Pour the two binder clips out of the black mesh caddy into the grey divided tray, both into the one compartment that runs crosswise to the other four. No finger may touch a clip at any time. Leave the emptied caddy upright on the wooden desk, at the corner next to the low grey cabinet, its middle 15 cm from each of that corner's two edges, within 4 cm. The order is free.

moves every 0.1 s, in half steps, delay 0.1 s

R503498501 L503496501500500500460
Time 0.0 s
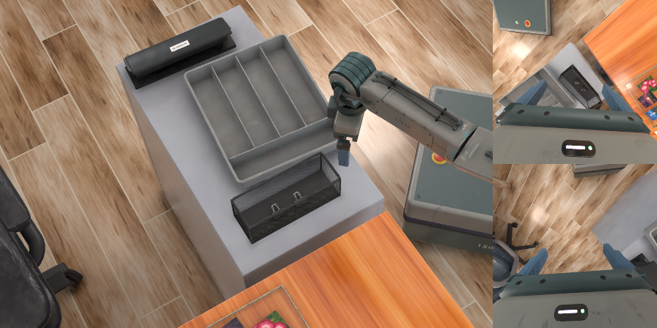C560 R522871653500600500473500404110e603850631 L525859467500600500473500404110e596800410

L503502501499498503460
L501508502499494507460
L500524504499486512500
L496538506499480521460
L494552507497472526462
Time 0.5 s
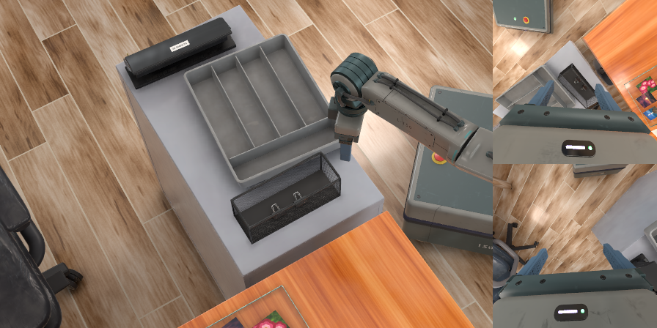C560 R522871653500600500473500404110e603850631 L525861467497600500476499403070e597801411

L492560506495468531500
L490564507496466533500
L490566507497466535500
L492566506497464535500
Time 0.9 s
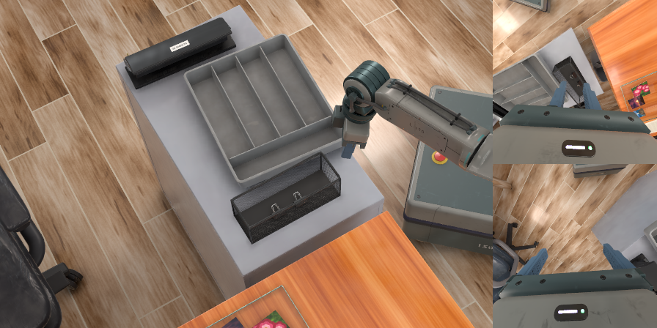C560 R522871653500600500473500404110e603850631 L523870468482598496493495400032e604811415

L492566506497464535500
L492566506496464533500
L493564508494464534500
L492564506494464534500
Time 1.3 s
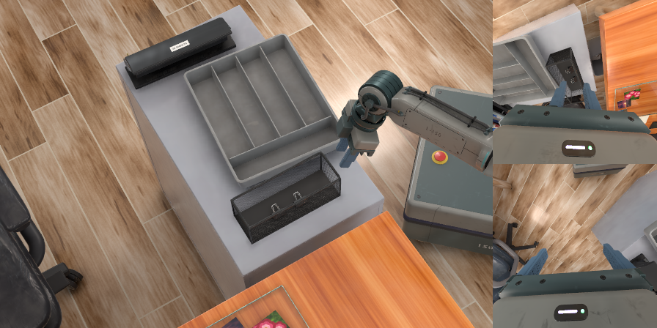C560 R522871653500600500473500404110e603850631 L521882469465593489515494401032e616827425

L494564505494466534500
L494562505496466533500
L495560504496468533500
L497550504496472529500
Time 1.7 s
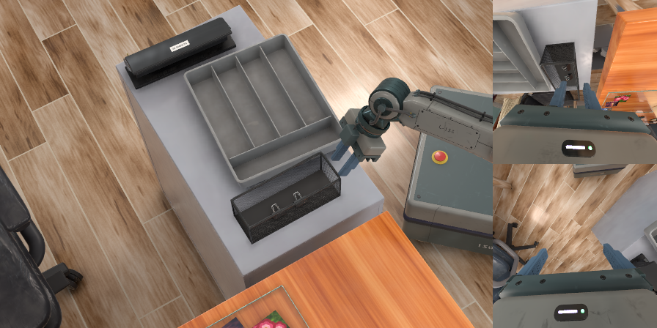C560 R522871653500600500473500404110e603850631 L520893470452585478535496407032e627841441

L499538503497478521500
L499522503498486514500
hold
hold
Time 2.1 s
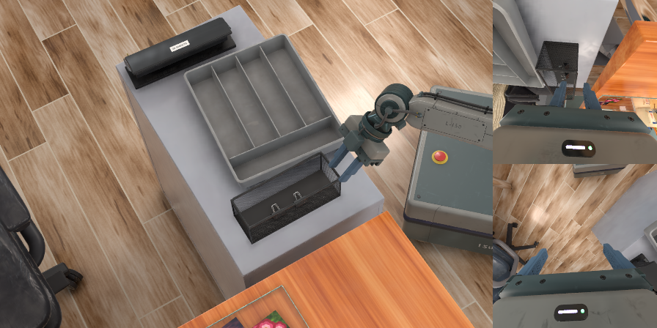C560 R522871653500600500473500404110e603850631 L519900470445577469548500412032e633848453

L502498499
hold
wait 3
L503494501
hold
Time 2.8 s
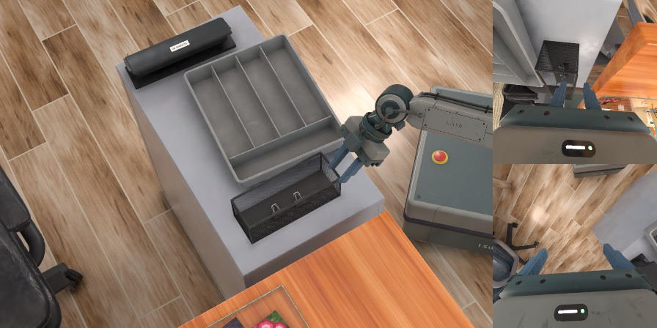C560 R522871653500600500473500404110e603850631 L519901470444577468549500413032e633848454

hold
L504496500
hold
hold
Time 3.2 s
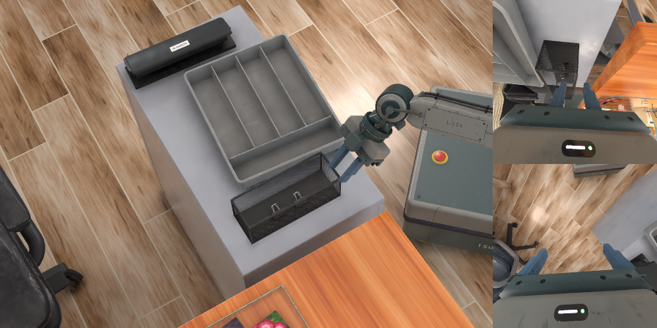C560 R522871653500600500473500404110e603850631 L519901470444577468549500413032e633848454

hold
L490514494
L476532487
L460556477
L449570471
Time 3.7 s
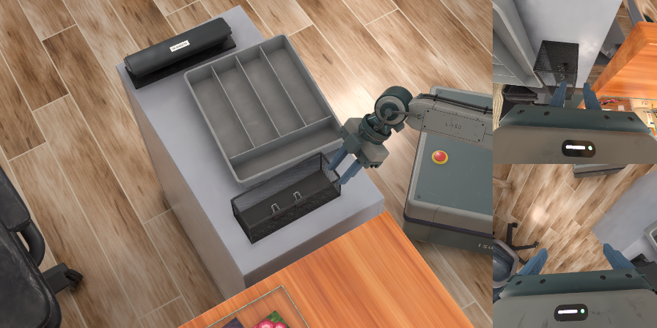C560 R522871653500600500473500404110e603850631 L518903469444577468549500413032e632848454

L452568474
L464552480
L479530488
L490514494500500500468
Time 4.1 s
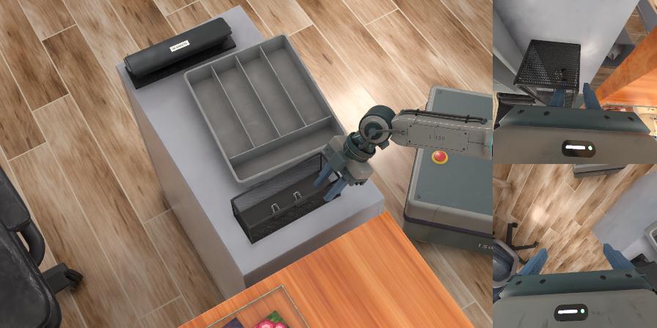C560 R521871653500600500473500404110e603850631 L510914465444577468549500413032e625851457

L496504497
hold
L500500500
hold
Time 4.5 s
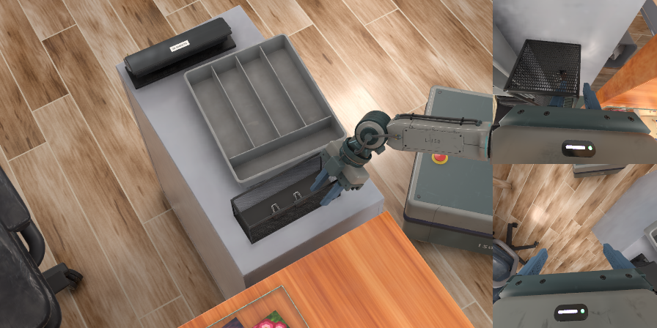C560 R522871653500600500473500404110e603850631 L508916464444577468549500413032e624851458

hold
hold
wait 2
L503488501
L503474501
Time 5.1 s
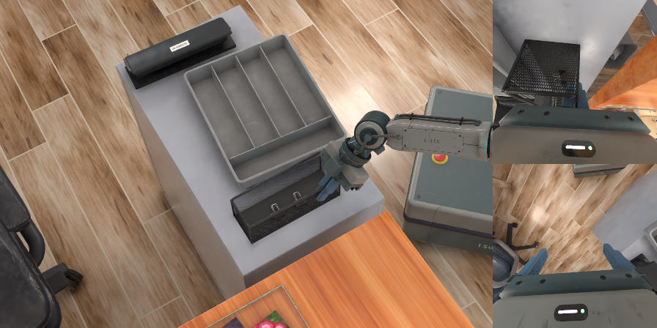C560 R522871653500600500473500404110e603850631 L508916464444577468549500413003e623851458

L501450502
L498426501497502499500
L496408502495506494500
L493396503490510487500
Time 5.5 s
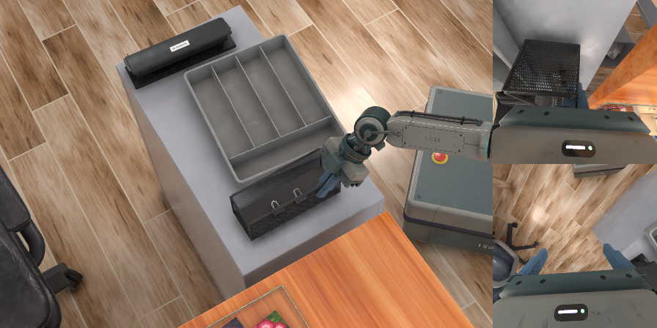C560 R521871653500600500473500404110e603850631 L508910464445577468549499413003e623850455

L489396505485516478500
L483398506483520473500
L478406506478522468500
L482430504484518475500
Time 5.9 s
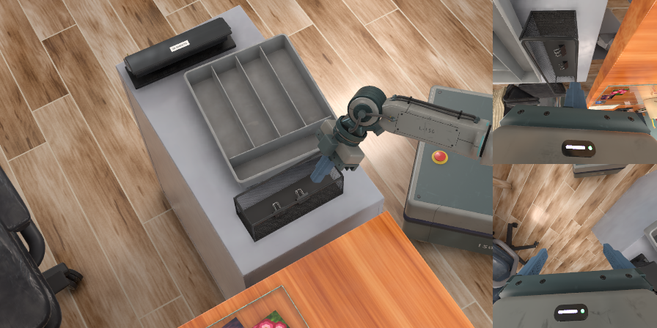C560 R522871653500600500473500404110e603850631 L506894464450580467542489410000e618847449

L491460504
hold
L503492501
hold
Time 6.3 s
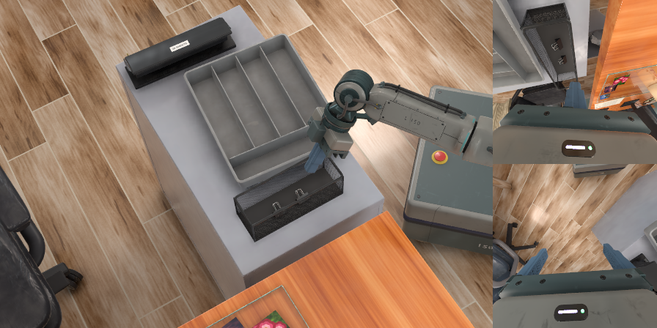C560 R521871653500600500473500404110e603850631 L504886465456583465533478408000e611846448

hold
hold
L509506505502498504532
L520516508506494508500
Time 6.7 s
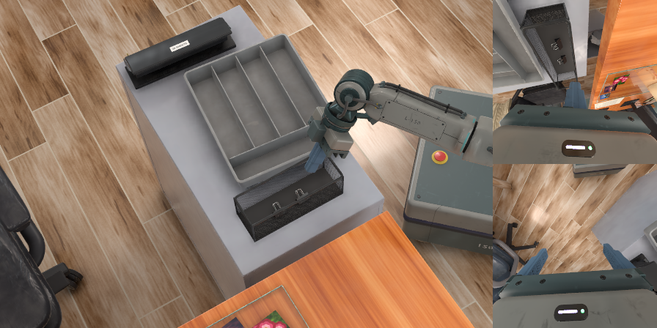C560 R522871653500600500473500404110e603850631 L504886465456583465533478408000e611846448

L537532513510490515500
L551548518515486522500
L560558520516482525500
L561562522516482525500
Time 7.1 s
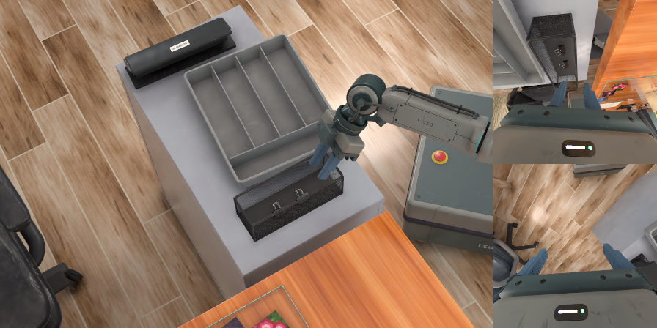C560 R522871653500600500473500404110e603850631 L509892467451581467540487409032e618847449

L551550520513484523500
L538538515510488517500
L524520509
hold
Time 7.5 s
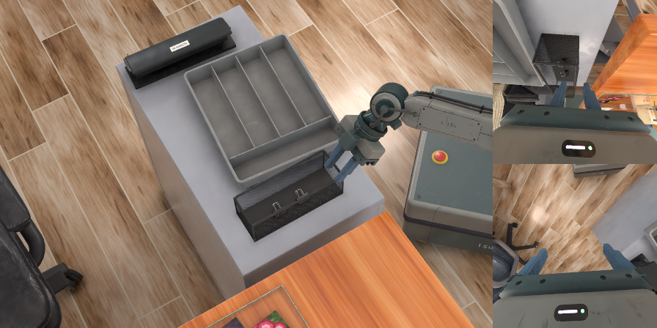C560 R522871653500600500473500404110e603850631 L517900470445577468548499412032e630848453

hold
hold
hold
L489512496
L477530489
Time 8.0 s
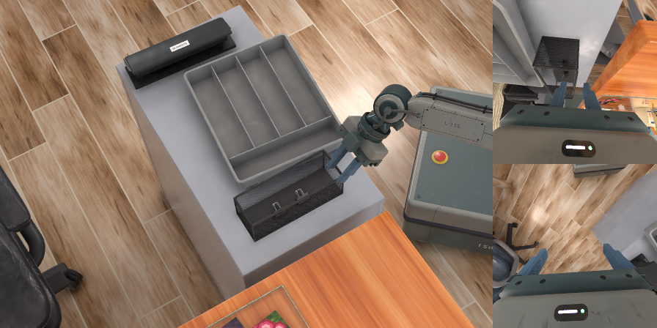C560 R522871653500600500473500404110e603850631 L518901470444577468549500413032e632848454

L458556478501498502500
L449570471
L451566472
L464550480
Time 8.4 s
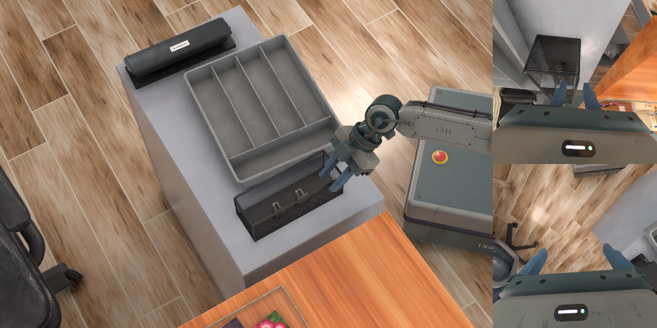C560 R522871653500600500473500404110e603850631 L512908467444577468550500413032e628850456

L479530488
L490514494500500500468
hold
L499500498
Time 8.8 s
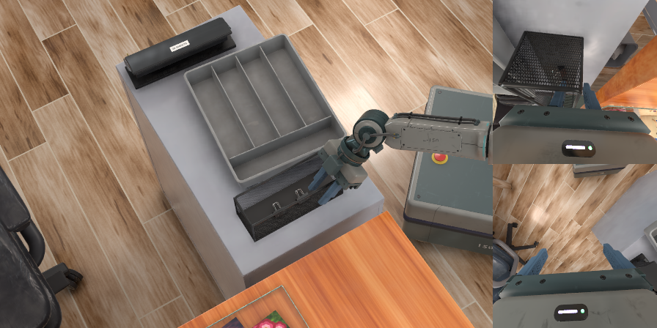C560 R522871653500600500473500404110e603850631 L507916464444576468550500413032e623852458

hold
L500498500
hold
hold
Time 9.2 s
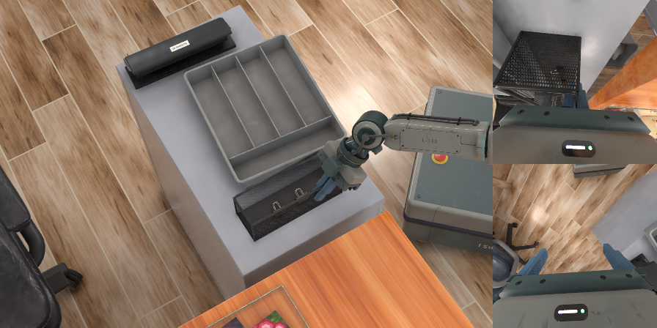C560 R522871653500600500473500404110e603850631 L507916464444577468550500413003e622852458

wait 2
L503488501
L503474501
L501450502
L501428502497502499500
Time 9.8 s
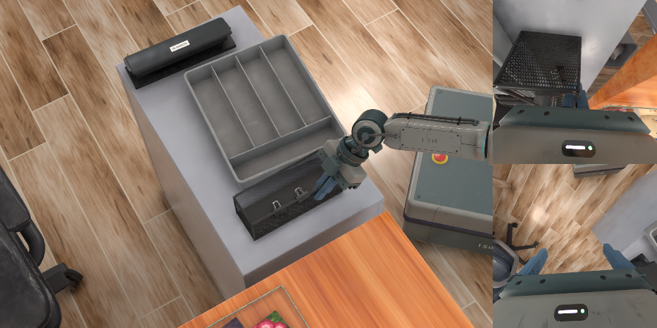C560 R521871653500600500473500404110e603850631 L507914464445577468550500413003e622851457

L499408503495506494500
L495398504491510486500
L489394505486516480500
L486398507483520473500
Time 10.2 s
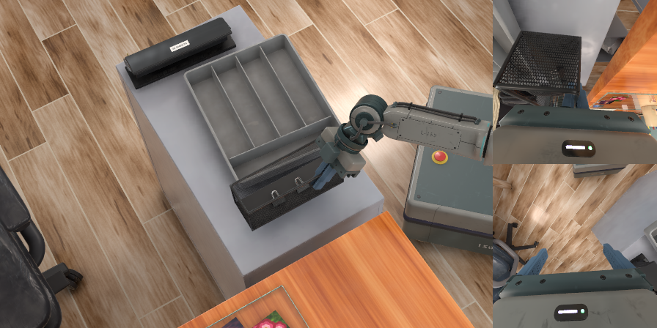C560 R522871653500600500473500404110e603850631 L506900464448579468547495412003e621848452

L481404507479522470500
L480410505476524469500
L478418506475524470500
L478424504475526470500
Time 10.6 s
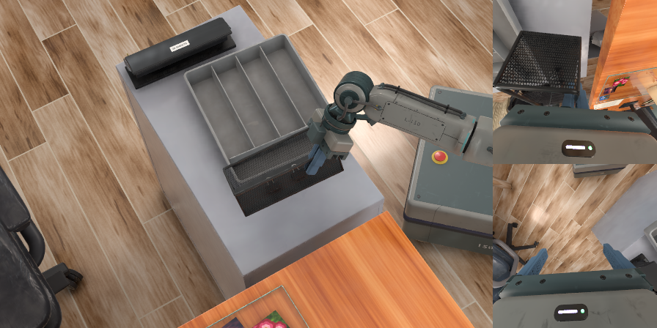C560 R521871653500600500473500404110e603850631 L503886465458583464532477408003e611847449

L478432504473524471500
L477440502471524472500
L478450504471524472500
L478454504469526473500
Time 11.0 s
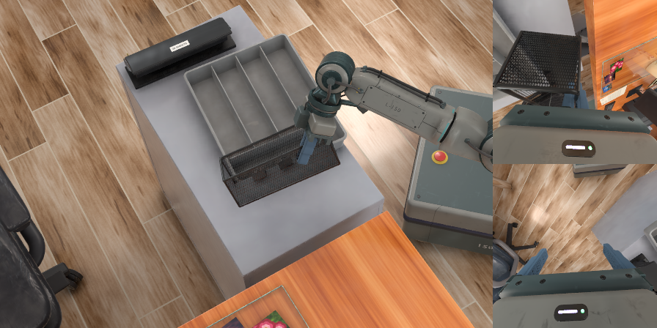C560 R522871653500600500473500404110e603850631 L499875465467584457514459410003e600848453

L478460506468526475500
L480462505468524475500
L486464507467524478500
L490468507466524479500
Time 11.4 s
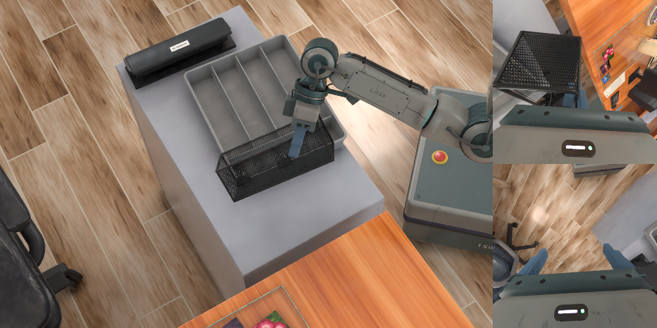C560 R522871653500600500473500404110e603850631 L495869466473580446493443418003e592851463

L496472511466526479500
L502474513464526480500
L507480514464526480500
L513488518463524482500
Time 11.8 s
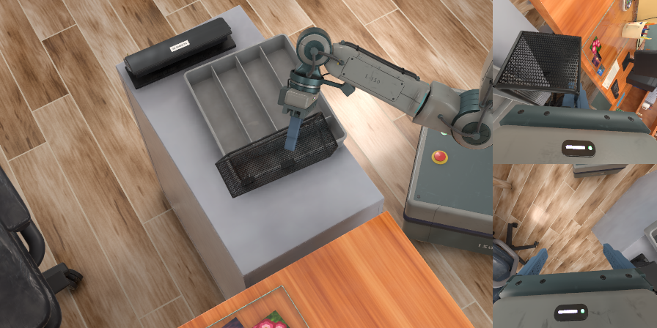C560 R522871653500600500473500404110e603850631 L494865467474572435474430433003e590854473

L518500520462524485500
L524510522462524485500
L526518523463524487500
L526520523465522488500
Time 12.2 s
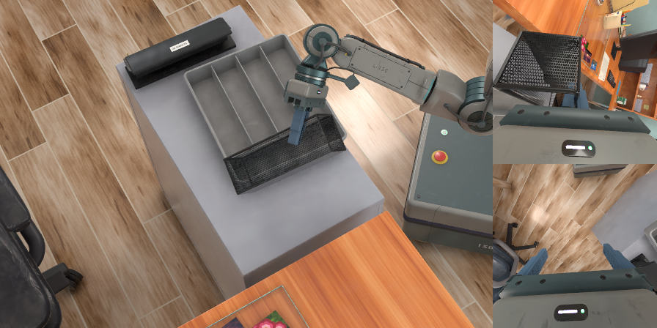C560 R522871653500600500473500404110e603850631 L497866470470559425459421454003e595858483

L525518519472518491500
L518512516480514494500
L511506510488508497500
hold
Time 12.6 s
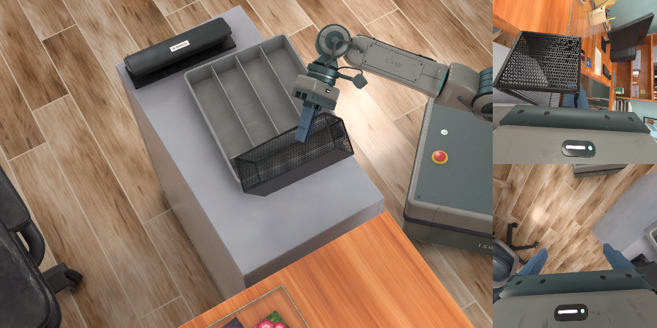C560 R522871653500600500473500404110e603850631 L500869473465549420451418471003e604860491

hold
L503498501
hold
hold
L503500505494500501500
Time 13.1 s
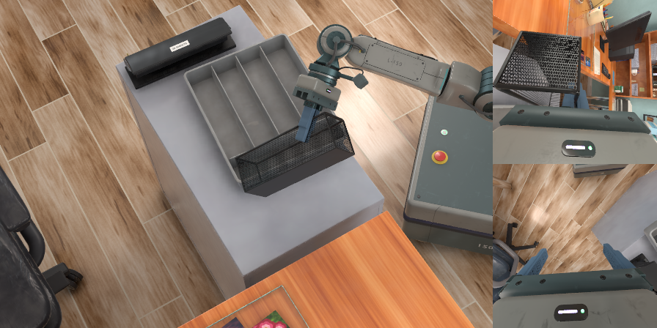C560 R522871653500600500473500404110e603850631 L500870474465548420451417473003e605861492

L500504513488500499500
L496510529478500495500
L491510542468500493500
L488510554462500489500
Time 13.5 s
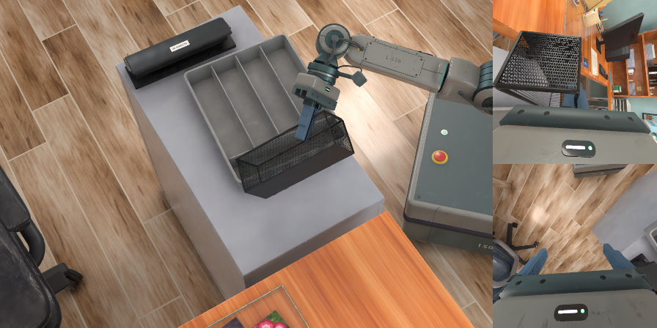C560 R522871653500600500473500404110e603850631 L500871476466542416449416479003e605861496

L486506560457500489500
L488502559460502490500
L489498556463502491500
L491496551467502491500
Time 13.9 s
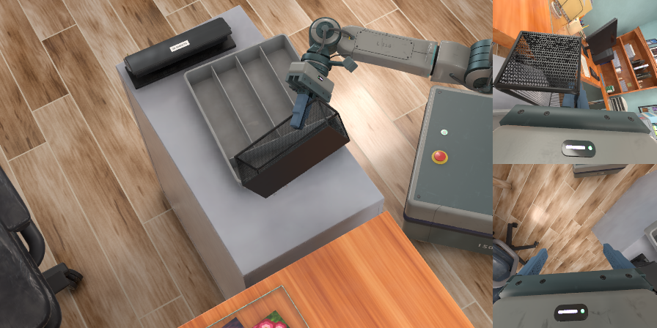C560 R521871654500600500473500404110e603850631 L497873485468523408444417498003e603861509

L491496546470500492500
L491498542471500494500
L492500539471500494500
L492500539471500494500
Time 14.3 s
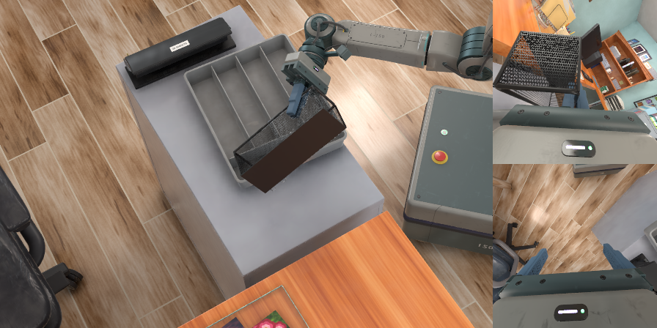C560 R522871653500600500473500404110e603850631 L495873493468508406441420513003e600859517

L492502539472500493500
L492504539472500493500
L491506537472500493500
L492508535472500493500
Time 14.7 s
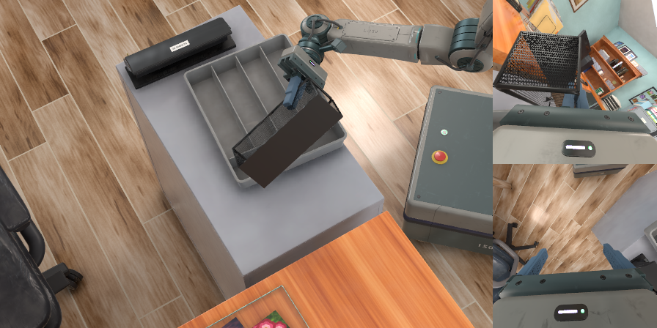C560 R522871653500600500473500404110e603850631 L494874499468495405438426525003e596858522

L493508532473500495500
L497506526480500494500
L498504519485500496500
hold
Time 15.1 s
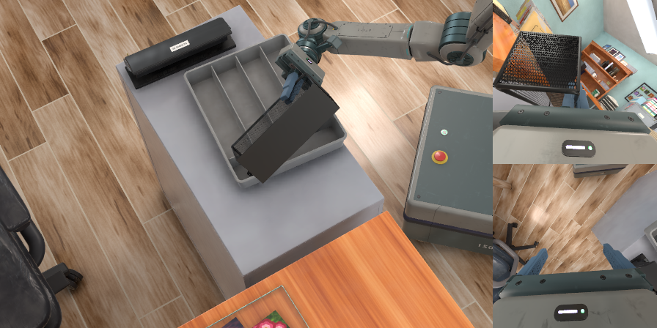C560 R522871654500600500473500404110e603850631 L492876505468483407435432535003e591856525

hold
hold
L502496499498500501500
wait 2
L508492489500500504500
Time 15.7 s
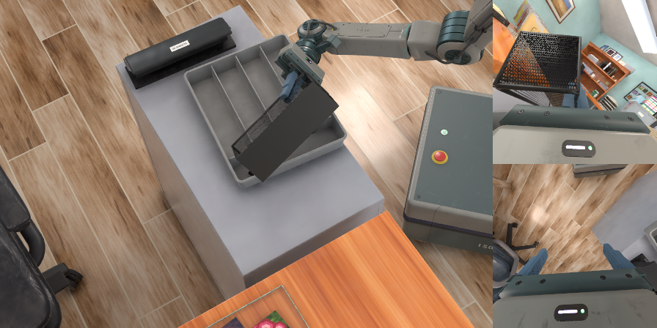C560 R522871653500600500473500404110e603850631 L492876505468481407435434537003e590855526

L516488477503498512500
L528482456508494521500
L537478438514492529500
L545476423517490536500
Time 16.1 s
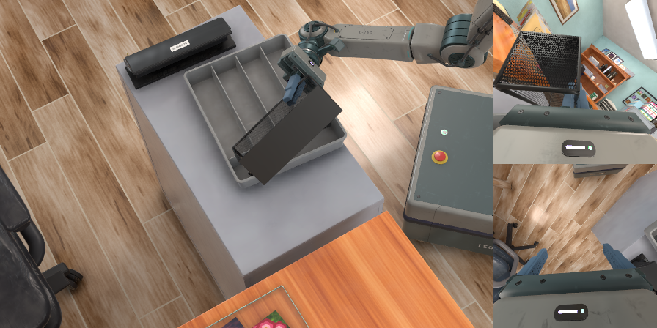C560 R522871654500600500473500404110e603850631 L495875501471481406439428533003e591856524

L550474414520490542500
L552478409521490543500
L551482407521490543500
L551490407522490542500
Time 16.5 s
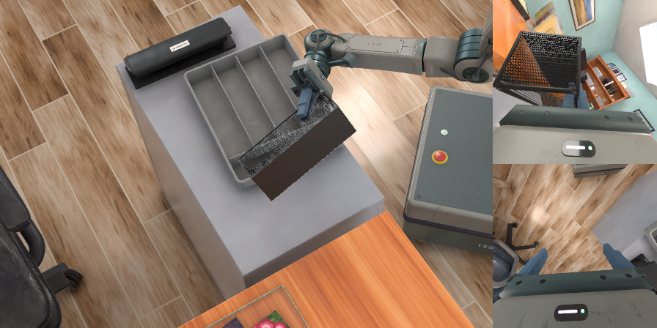C560 R522871653500600500473500404110e603850631 L502871487480487403456413521003e598859516

L551496407522492542500
L551502407524492542500
L548506406526492541500
L547510407528492540500
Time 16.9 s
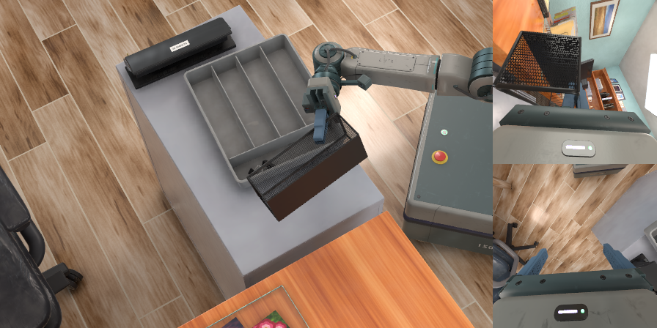C560 R522871653500600500473500404110e603850631 L510871472486497401477403506003e604861504

L547512407528492540500
L545512408528492540500
L541512410528492540500
L540512412530492539500
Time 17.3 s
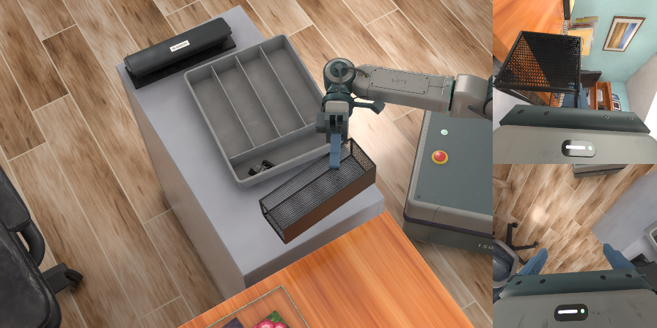C560 R522871653500600500473500404110e603850631 L518874456490511401500401489003e610861489

L539512415531492536500
L537510418531490536500
L534508422531488536500
L534506426531486536500
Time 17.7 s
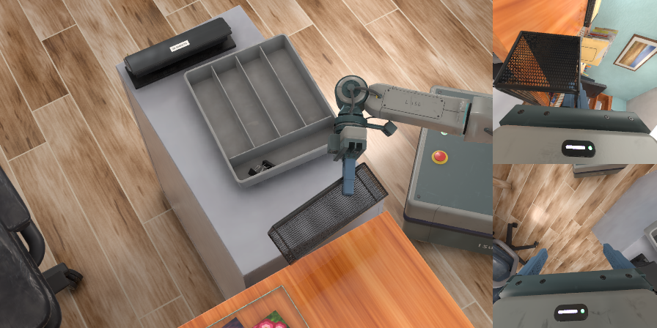C560 R522871653500600500473500404110e603850631 L523877442491527404521406472003e615857471

L534504431531486536500
L532504436531484536500
L532504441528484535500
L531506448528482535500
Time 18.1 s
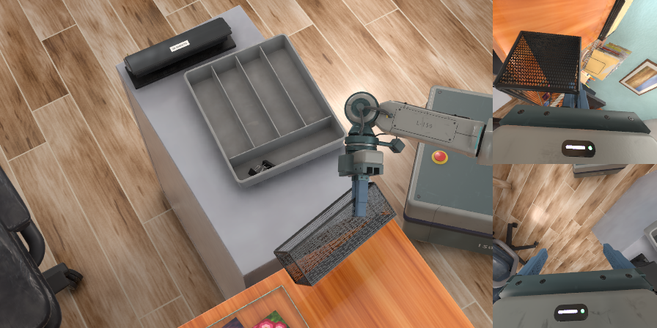C560 R522871653500600500473500404110e603850631 L528878431492542410542419459003e618849452

L530508452528480535500
L529512458528478535500
L528514460528478535500
L528520465526478536500
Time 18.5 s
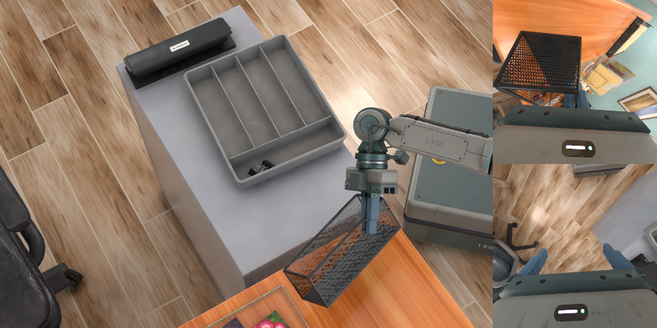C560 R522871653500600500473500404110e603850631 L533881422492554416561437453003e619837435

L529522468526476536500
L529526473525476534500
L528528476523476535500
L529532477523474535500
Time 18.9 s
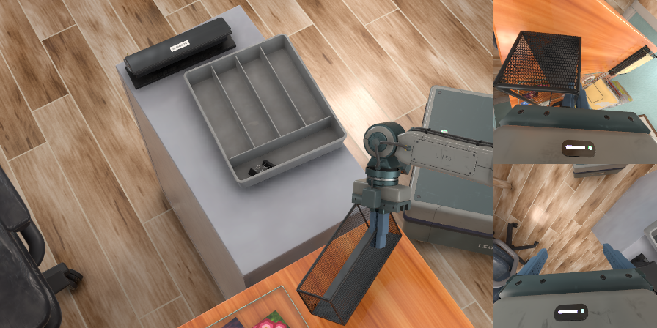C560 R522871653500600500473500404110e603850631 L537885417491565424578458454003e621824423

L528534480523474538500
L529536482523474538500
L527538483522474536500
L526540485520476533500
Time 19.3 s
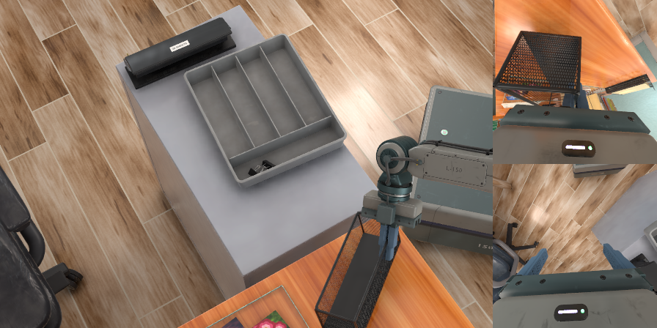C560 R522871653500600500473500404110e603850631 L542892413487572432591481462003e622814416

L522540490516480528500
L516540492512486521500
L512538497507492514500
L506530499503496507500
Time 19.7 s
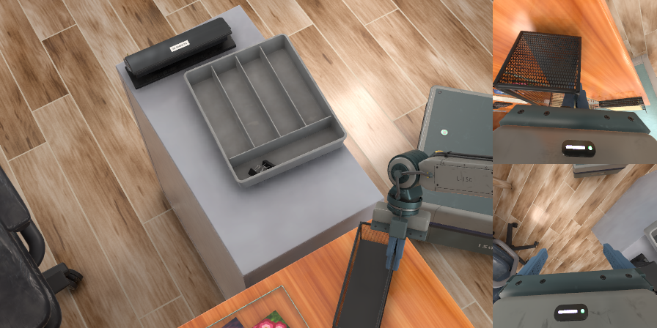C560 R522871653500600500473500404110e603850631 L545899411483576437596498472003e625811414

L503522501
hold
hold
hold
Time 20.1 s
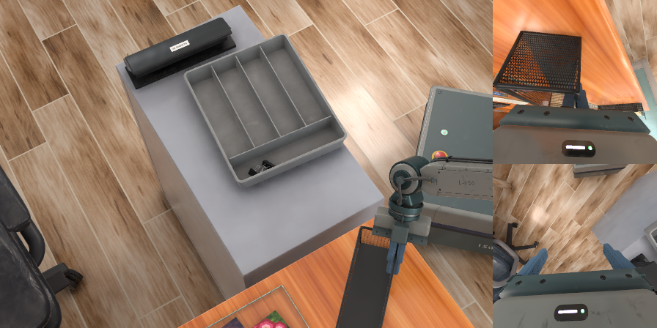C560 R522871653500600500473500404110e603850631 L545903411483576438596499473003e627815417

L503496501
hold
hold
L503496501500500500529
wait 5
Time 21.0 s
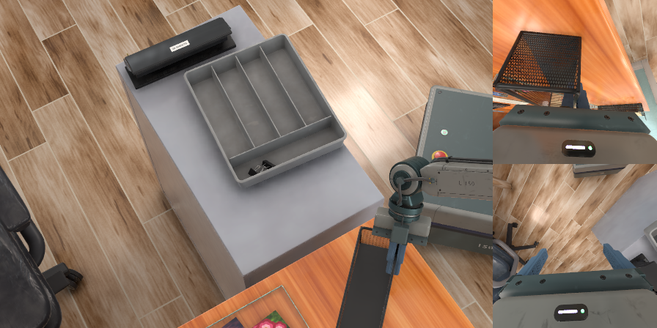C560 R522871653500600500473500404110e603850631 L545903411483577438596499473015e627815417

hold
hold
L503490505
L504476514
L507456530
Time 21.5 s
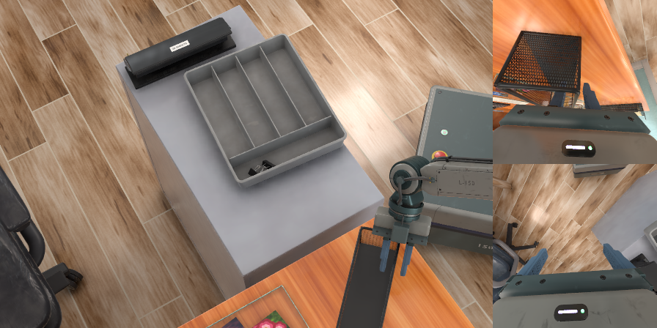C560 R522871653500600500473500404110e603850631 L545903412483576438596500473032e627815417

L514434549
L519420564
L522412569
L522418565
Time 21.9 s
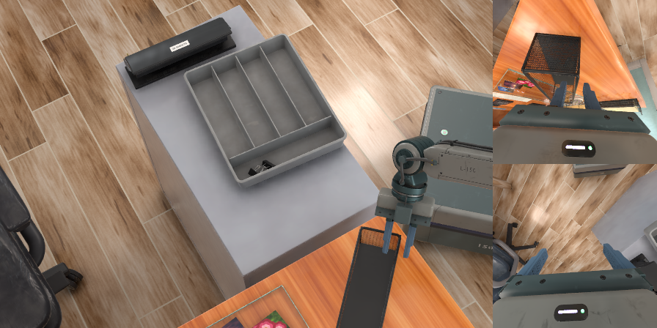C560 R522871653500600500473500404110e603850631 L547893419483576438596500473032e626809413

L518434551
L513454536
hold
hold
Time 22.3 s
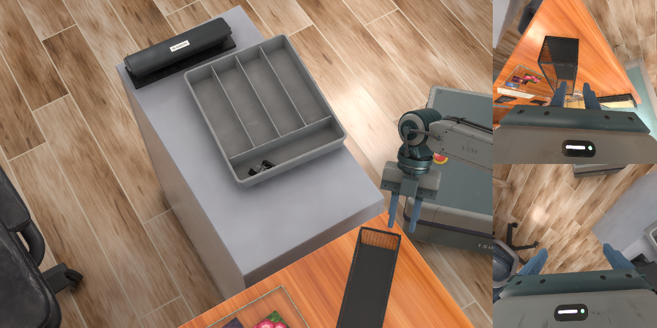C560 R522871653500600500473500404110e603850631 L549883427483576438596500473032e623803410

hold
hold
hold
hold
